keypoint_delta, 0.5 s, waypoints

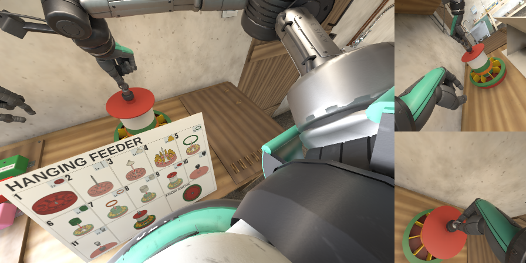R -222 244 360, 0 100 0, -17 0 99, 0, tips 10 42 125, 17 53 126, 6 44 67, -10 42 60, -22 40 54. L -474 280 258, 25 94 22, -71 33 -63, 6, tips 15 -32 125, 16 -62 126, 6 -44 74, -10 -40 66, -21 -39 60. Base. Head -31 50. Camera 518, 2 80 60, 100 -3 0

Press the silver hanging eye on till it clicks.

R501500499502500482496500518t504482499i498521499m500499506r500498503l500500502 L501499499496502498503499504t500500500i500500500m500500500r500500500l500500500 B500500500
